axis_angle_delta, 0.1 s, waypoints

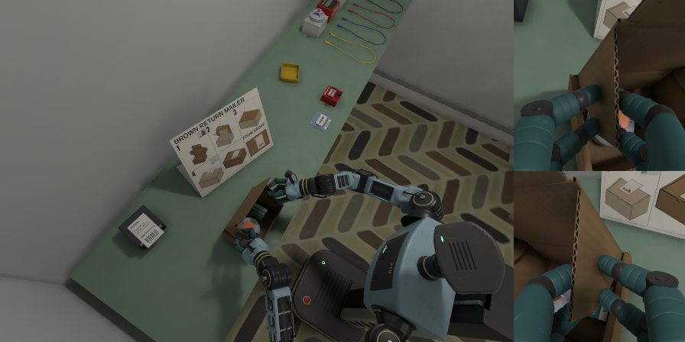R 580 -26 144, 75 39 -54, 29 -92 -25, 0, tips 19 -7 131, 19 5 129, -19 5 129, -19 -7 131. L 575 170 152, 70 -34 -62, -23 -94 25, 0, tips 19 7 131, 19 -5 129, -19 -5 129, -19 7 131. Base. Camera 480 375 1094, 17 -43 -89, -86 -51 8

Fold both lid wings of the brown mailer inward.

right position: -0.9 -0.1 -1.6; rotation: -0.04 -0.96 0.27 11.0; thumb: 0.0 2.9 -2.0; index: 0.0 -3.3 -2.5; middle: 0.0 -3.3 -2.5; ring: 0.0 3.7 -3.1
left position: -1.0 0.1 -1.6; rotation: 0.06 -0.96 -0.28 10.7; thumb: 0.0 -2.7 -1.8; index: 0.0 3.2 -2.3; middle: 0.0 3.5 -2.7; ring: 0.0 -3.8 -3.1
base: 0.0 0.0 0.0
